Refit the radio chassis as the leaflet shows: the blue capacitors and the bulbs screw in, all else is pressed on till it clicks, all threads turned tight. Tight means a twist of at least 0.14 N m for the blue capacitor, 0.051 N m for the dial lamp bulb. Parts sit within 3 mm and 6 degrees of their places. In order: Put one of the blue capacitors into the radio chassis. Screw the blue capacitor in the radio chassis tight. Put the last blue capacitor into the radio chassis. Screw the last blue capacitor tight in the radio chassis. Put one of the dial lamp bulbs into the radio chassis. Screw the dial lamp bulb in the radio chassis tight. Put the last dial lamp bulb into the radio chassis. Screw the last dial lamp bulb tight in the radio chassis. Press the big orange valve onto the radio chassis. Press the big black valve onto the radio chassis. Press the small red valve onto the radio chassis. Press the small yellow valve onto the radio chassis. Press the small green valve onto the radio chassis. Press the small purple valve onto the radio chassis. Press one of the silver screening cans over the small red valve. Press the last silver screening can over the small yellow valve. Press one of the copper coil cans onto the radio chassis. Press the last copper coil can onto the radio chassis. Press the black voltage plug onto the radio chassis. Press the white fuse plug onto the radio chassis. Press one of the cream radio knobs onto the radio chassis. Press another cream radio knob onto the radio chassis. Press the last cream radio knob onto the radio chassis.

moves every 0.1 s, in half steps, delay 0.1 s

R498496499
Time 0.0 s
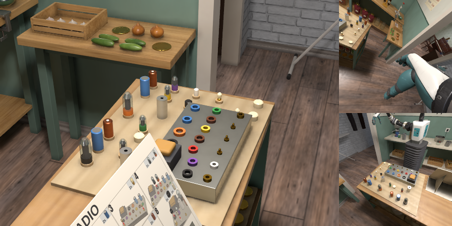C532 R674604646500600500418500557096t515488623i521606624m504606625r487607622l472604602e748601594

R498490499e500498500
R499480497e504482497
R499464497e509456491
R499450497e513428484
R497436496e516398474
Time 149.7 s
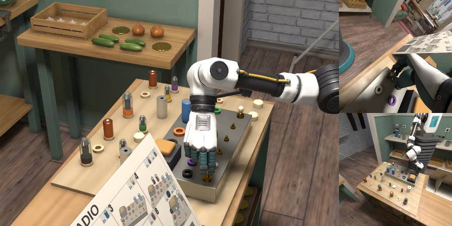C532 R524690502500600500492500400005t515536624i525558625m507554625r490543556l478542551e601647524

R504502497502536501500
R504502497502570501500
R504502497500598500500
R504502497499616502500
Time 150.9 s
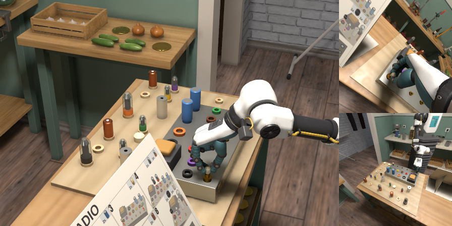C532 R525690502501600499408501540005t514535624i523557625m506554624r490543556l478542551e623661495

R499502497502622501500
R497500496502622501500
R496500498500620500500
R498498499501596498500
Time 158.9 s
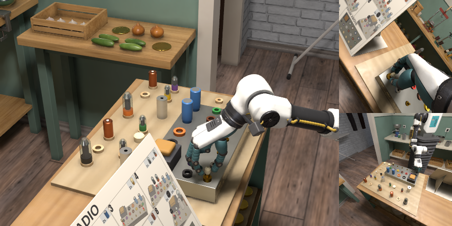C532 R524690502500600502405500470020t515529625i524564625m507564625r490540565l478540559e623660517

R501496498496380498500
R501498498496378498500l501500500
R501496498498380499500
R501496498498380499500
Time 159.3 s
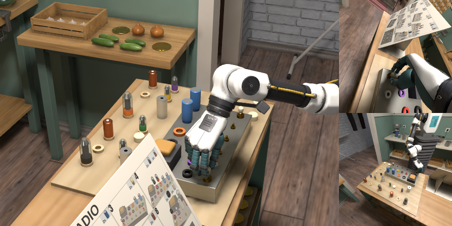C532 R524691502500600501446501416020t515529625i524564625m507564625r490540566l478539559e613654526

R501494498499380497500t500505500i500495500m500496500
R502494496497404496500t500506500
R505494496499434497500i500494500m500495500
R505496498499466497500t500505500m500495500
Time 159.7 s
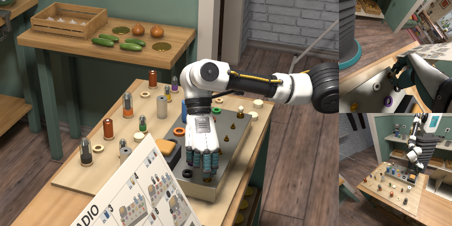C532 R524691501499600500523500403012t515534625i524560626m507561625r490540566l479539559e593642518

Rt500500499i500500499m500495500
Rt500500499m500495500
Rt500502499i499498499m499500500
Rt501508499i499495500m500498499r500500499
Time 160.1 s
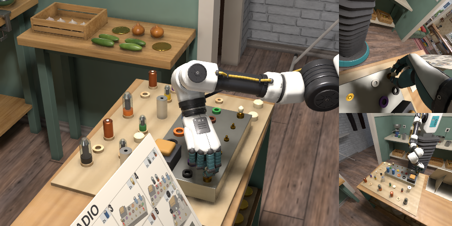C532 R524691501500600500533500406010t515533624i524560625m507557626r490540566l479539559e591641517

Rt501513497i499493499m500496498r500500497l500500497
Rm500496498
R503496499500506500500i499494498m499495498r500500497
R504496497500520500500r500500497l501501498
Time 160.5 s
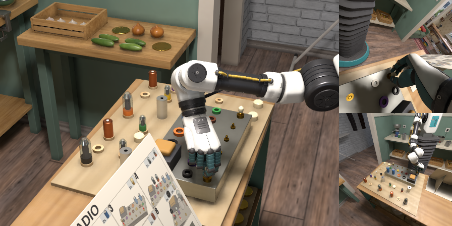C532 R524690501500600500533500406007t515535625i524558626m507556625r490540564l479539557e591641517

R503498499502548501500m500496498l501501498
R503498499502582501500r500500497l501501498
R503498499501608503500t502513496i498493497r500500497l500500498
R504498497499620502500t503514495i498492497m500496498l500500498
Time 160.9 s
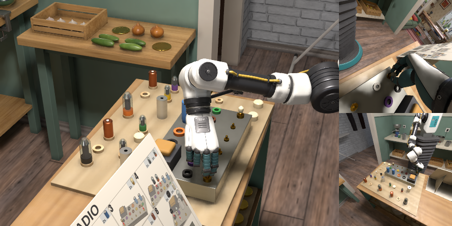C532 R524690502500600501495501400006t514536624i524558626m506555625r490540560l479540554e603649525

R504498497499622502500t503515495i498491497r500501497l500500498
R502498496499622502500l500501498
R500496496499620502500
R500496496500620500500r499501499
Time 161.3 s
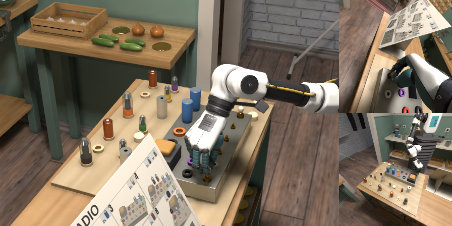C532 R525691502501600500431501427005t514536624i524558626m506555625r491541557l479541552e617656525

R500496496502618501500
R500496496502616501500
R497496496502616501500t504515495r500501499l500501499
R497496496502618501500
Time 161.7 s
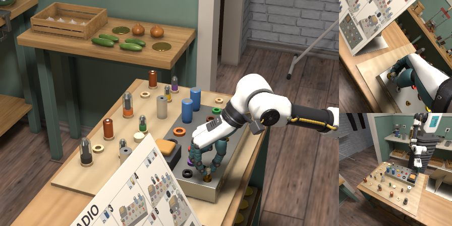C532 R525691502501600499400501507005t513536624i524557626m506555625r490542557l479541551e626662503

R497496496503622499500
R497496496503622499500
R496496498503622499500
R496496498503622499500
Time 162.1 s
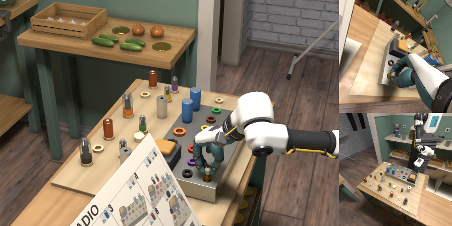C532 R525691501501600499429501570005t513536624i524557625m506555624r490542556l478542551e621659490

R496496498503612499500
R496494498503586499500
R498494499503554499500t504510497i499495498m500498499
R497496501502526501500t501502500i500499500m500499500
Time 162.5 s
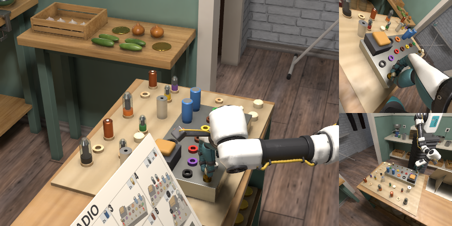C532 R525691501500600499493501600005t513536624i524557625m506555625r490542556l478542551e606651484

R497498501500506500500t500498500i500502500m500501500
R497496501500484500500t501497500i500504500m500503500
R498498499500460500500t501495500i500507500m500507500r500500501l500499501
R499498497500424500500t502495499m500508500r500500503l500498504
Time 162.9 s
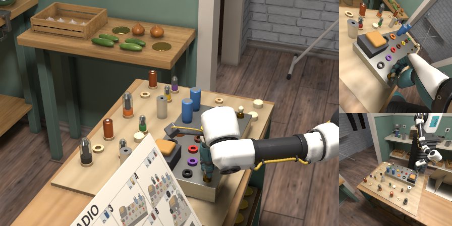C532 R525691501500600499501501600010t512533625i524559625m506557625r490542556l478542551e604650484

R504498497500396500500t502497499r500499504l501497504
R505496498502382501500t502499500m500502501r500498507l501498505
R504494500502378501500i499500500r500500504l500500503
R503496499502378501500t500501501r500500504l500500503
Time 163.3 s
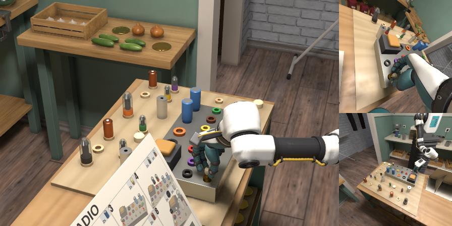C532 R524691501501600499444501583021t515529624i524564626m506565625r490541560l479539555e617657487

R500496500499378502500t500501500r500500502
R501498498499380502500l501499502
R501496498499384502500r500500502l500500502
R502496496500384500500r500500502
